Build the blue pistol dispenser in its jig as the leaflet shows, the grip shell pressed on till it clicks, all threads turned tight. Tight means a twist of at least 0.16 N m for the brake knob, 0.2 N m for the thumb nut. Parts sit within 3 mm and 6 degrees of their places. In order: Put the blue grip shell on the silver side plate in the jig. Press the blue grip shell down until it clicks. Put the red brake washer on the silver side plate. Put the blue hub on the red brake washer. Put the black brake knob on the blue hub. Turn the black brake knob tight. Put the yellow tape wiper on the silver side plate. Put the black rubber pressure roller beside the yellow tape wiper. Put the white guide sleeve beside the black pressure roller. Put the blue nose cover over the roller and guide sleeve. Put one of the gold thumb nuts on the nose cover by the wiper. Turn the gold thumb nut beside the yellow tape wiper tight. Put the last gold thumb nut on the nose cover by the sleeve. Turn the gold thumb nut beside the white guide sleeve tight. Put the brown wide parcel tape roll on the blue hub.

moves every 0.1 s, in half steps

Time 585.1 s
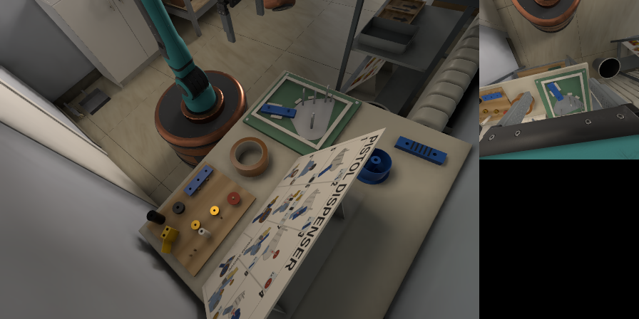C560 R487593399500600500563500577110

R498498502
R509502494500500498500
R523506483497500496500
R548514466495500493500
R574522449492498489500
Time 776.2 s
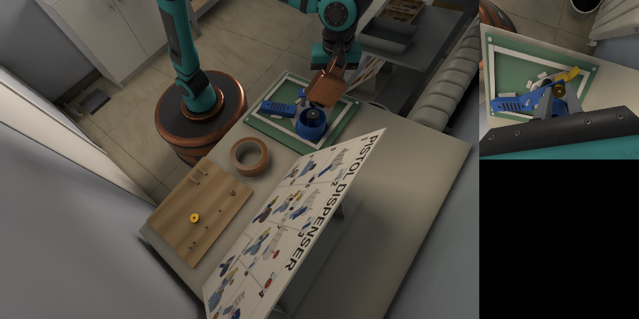C560 R540632374500600500598500481024

R498498500500496500500
hold
hold
hold
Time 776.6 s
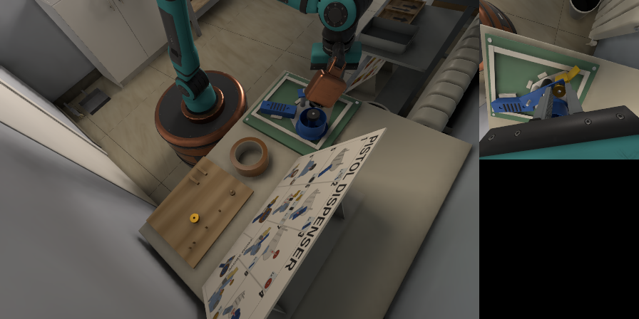C560 R540632374500600500598500482024

hold
R498498500500504500500
R498498500500510500500
hold
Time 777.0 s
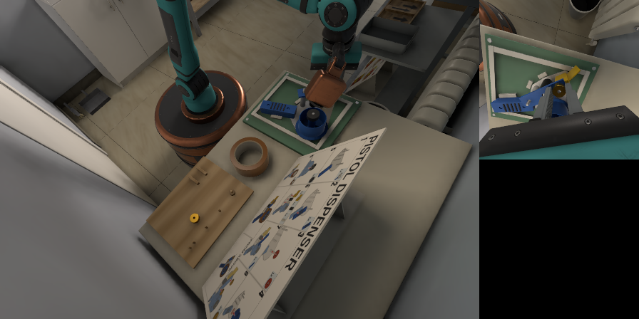C560 R540632374500600500598500480024

hold
hold
R498498502500504500500
hold
hold
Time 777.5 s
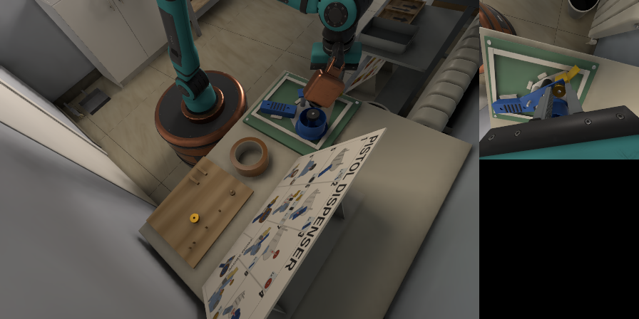C560 R540632374500600500598500478024

hold
R498498502500502500512
hold
hold
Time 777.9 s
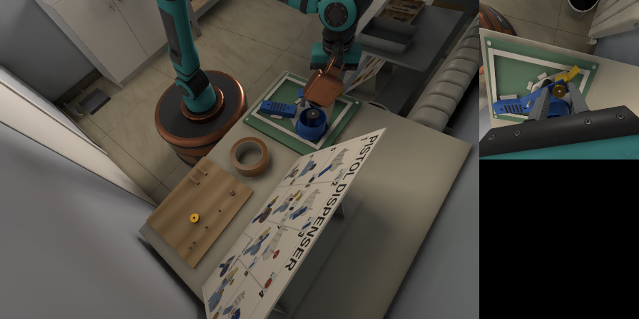C560 R540632375500600500597500478036

R498496500
hold
hold
R498478500
R496458499
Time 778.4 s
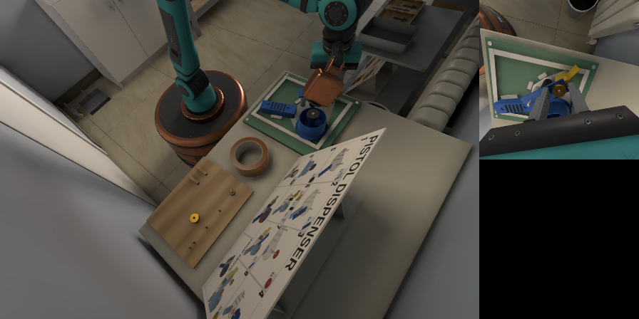C560 R540631374500600500597500477036

R484444489500498500500
R466444474500494500500
R442464450500486500500
R417484430500478500500
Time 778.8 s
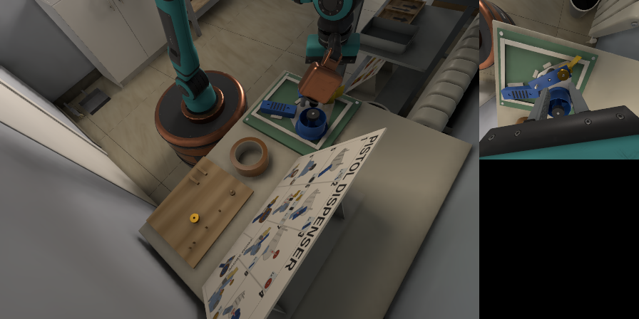C560 R534623369500600500598500482036

R400502415500472500500
R391508409500468500507
R388510405500468500500
R388510404498468500500
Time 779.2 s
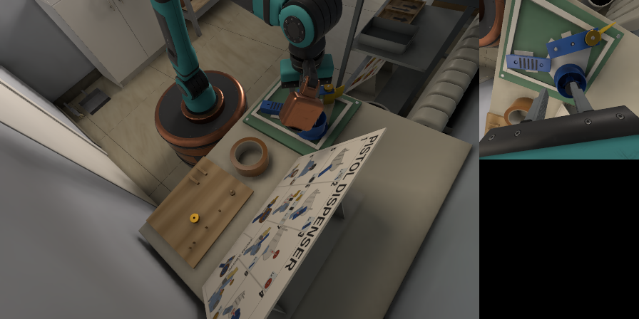C560 R518625354500600501600500499043

R388512404498468500500
R388512404498468500500
R388512405498468500500
R388512405498468500500
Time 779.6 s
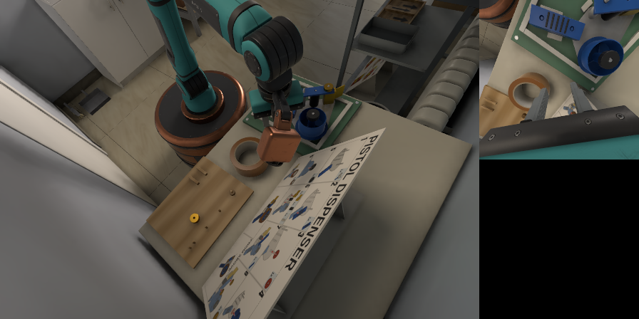C560 R500627338500600500599500517043

R388512405498468500500
R388512405498468500500
R388512405500468500500
R388512405500468500500
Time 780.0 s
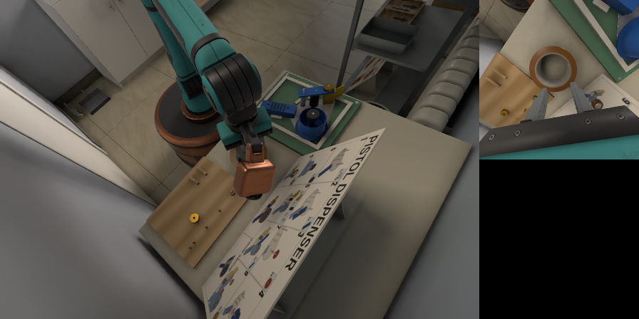C560 R482629322501600500594499535043

R388512405500468500500
R388510405498468500500
R388510405498468500500
R388512405498468502500
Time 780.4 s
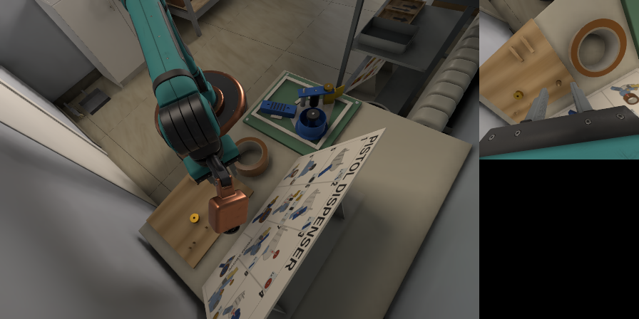C560 R464632306501600501586499551043

R388510405498468502500
R391512409498468502500
R403516419498472500500
R420526432498476500500
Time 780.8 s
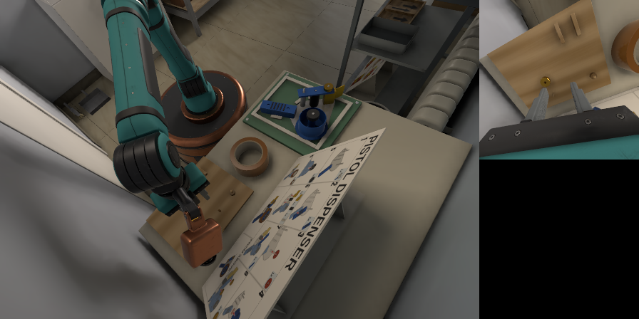C560 R447634291500600500576500565043

R445536456
R469542475
R486530492
hold
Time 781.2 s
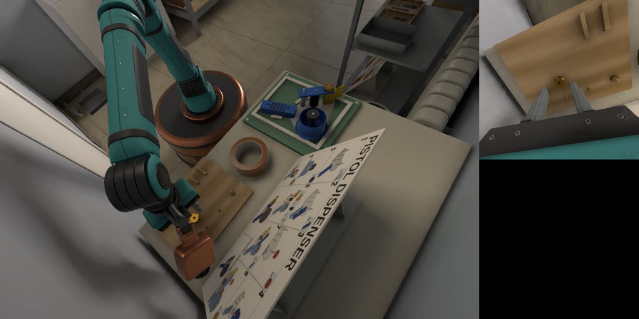C560 R442640287500600500573500569043

R498502502500500500500
hold
R500498502
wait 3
R501496504
hold
